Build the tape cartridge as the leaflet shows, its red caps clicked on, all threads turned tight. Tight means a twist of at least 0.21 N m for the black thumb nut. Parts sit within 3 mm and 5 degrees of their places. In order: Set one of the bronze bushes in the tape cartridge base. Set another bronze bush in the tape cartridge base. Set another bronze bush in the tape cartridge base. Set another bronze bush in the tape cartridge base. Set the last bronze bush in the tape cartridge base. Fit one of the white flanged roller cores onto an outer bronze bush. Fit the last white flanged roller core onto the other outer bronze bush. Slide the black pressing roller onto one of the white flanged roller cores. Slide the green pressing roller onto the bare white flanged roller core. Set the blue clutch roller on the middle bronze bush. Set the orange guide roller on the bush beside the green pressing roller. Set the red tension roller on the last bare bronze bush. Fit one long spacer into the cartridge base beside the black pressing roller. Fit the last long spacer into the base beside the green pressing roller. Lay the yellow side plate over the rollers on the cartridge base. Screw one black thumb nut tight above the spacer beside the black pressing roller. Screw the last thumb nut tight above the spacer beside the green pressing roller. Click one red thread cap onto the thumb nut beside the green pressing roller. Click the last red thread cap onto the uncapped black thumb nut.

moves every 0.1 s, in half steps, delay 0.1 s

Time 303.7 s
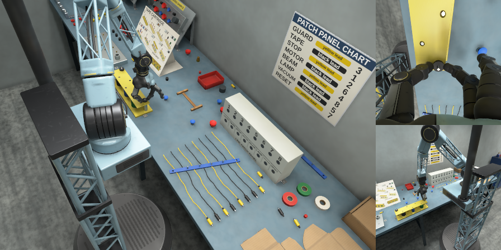C549 R454783537500600500589500545022t500476675i530597675m500522678r470595676e416609506

R502500496500600500500
R500500496500598498500
R500500496500596500500e446526503
R500500496498594500500
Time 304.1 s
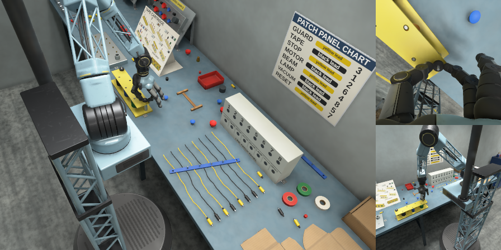C549 R454783537500600500596500473022t500476676i530596676m500522678r470595676e405613507

R500500496498594500500
R500500496500592498500
R500500496500590498500e460522501
R500500496500590500500
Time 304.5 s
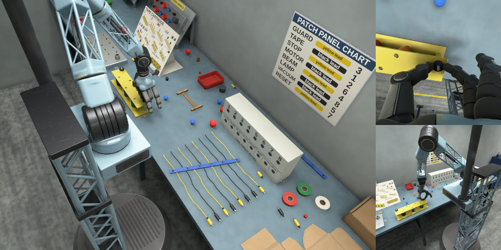C549 R454783537500600500558500419022t500476676i530596676m500522678r470595676e395618508

R500500496500584500500e462524501
R500500496500552500500
R500500496498520500500
R500500498
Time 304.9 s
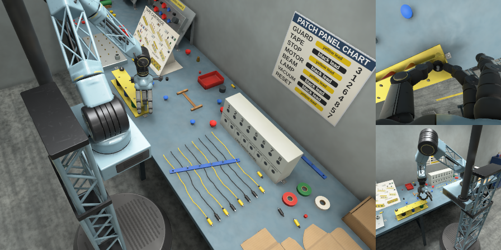C549 R454783536501600500507500400022t500475676i530596676m500521678r470595676e388623509

hold
Rt500507498i500499500m500490497
R500498498500498500500t500502499m500497499
R500498498500492500500t500499500i500501500m500501500
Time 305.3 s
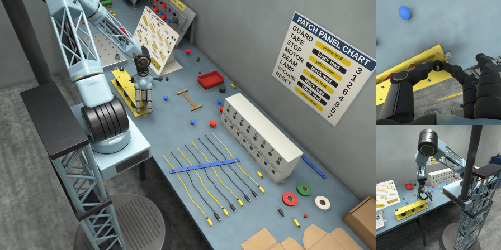C549 R454783536500600500505500400022t500475676i530596676m500521678r470595676e388623509

R500496498500462500500i500501500
R500492498500428500500t500499500m500501500e526478494
R500492498500410500500m500501500e532472493
R500494498500408500500t500497500m500503500e536474493
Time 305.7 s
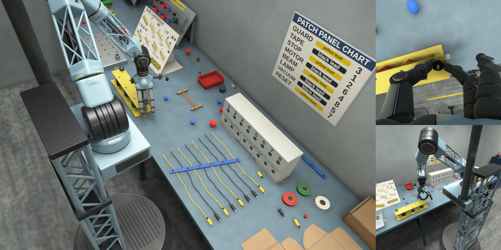C549 R454783536500600500531500405025t500474676i530596676m500522678r470595676e391620508

R500494500500408500500t500494500i500509495m500506500r500510495
R500496500498406500500t500495500i500517490m500506500r500517491
R500496500498404500500i500517490r500517491e544476497
R500498500500404500500i500516489r500516489e546478497
